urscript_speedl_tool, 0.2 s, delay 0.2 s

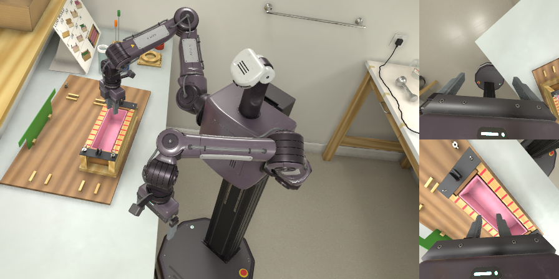R -215 1097 1244, 0 100 0, 72 0 -70, 32. L 12 953 630, 0 100 0, -74 0 67, 110. Base. Camera 1280, 12 69 71, 99 -17 0

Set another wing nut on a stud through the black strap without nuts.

speedl(in_tool([0.024, 0.019, -0.015, 0.02, -0.02, 0.00]), a=5) # right
rq_move(180) # right
speedl(in_tool([-0.027, -0.025, -0.009, -0.02, 0.02, 0.00]), a=5) # left
rq_move(0) # left
set_base([-0.046, 0.073, -0.16])
